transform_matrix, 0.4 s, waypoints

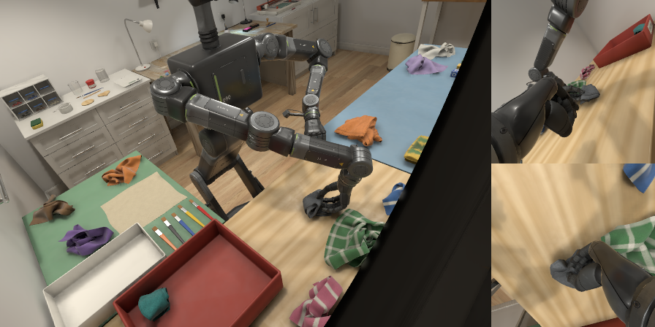R 441 5 841, -73 -44 -52, 45 27 -85, 5, tips 16 39 122, 21 59 124, 4 59 124, -12 56 122, -28 58 109. L 313 126 902, 37 -42 -83, -56 61 -56, 0, tips 21 -44 80, 17 -48 125, 6 -44 74, -10 -40 66, -22 -38 60. Base. Camera 843 -561 1619, -63 44 -64, 68 72 -17
right matrix: -0.516 0.447 -0.730 0.441 0.856 0.266 -0.443 0.005 -0.004 -0.854 -0.520 0.841; gripper: 0.005; thumb: 0.016 0.039 0.122; index: 0.021 0.059 0.124; middle: 0.004 0.059 0.124; ring: -0.012 0.056 0.122; little: -0.028 0.058 0.109
left matrix: -0.741 -0.558 0.373 0.313 -0.671 0.614 -0.416 0.126 0.003 -0.559 -0.829 0.902; gripper: 0.000; thumb: 0.021 -0.044 0.080; index: 0.017 -0.048 0.125; middle: 0.006 -0.044 0.074; ring: -0.010 -0.040 0.066; little: -0.022 -0.038 0.060
base: 0.000 0.000 0.000

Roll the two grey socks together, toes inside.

right matrix: -0.519 0.444 -0.730 0.440 0.855 0.260 -0.450 0.003 -0.010 -0.858 -0.514 0.840; gripper: 0.000; thumb: 0.017 0.048 0.119; index: 0.020 0.054 0.123; middle: 0.004 0.057 0.123
left matrix: -0.741 -0.557 0.375 0.313 -0.671 0.615 -0.414 0.125 0.001 -0.559 -0.829 0.902; index: 0.016 -0.049 0.125; ring: -0.010 -0.041 0.067
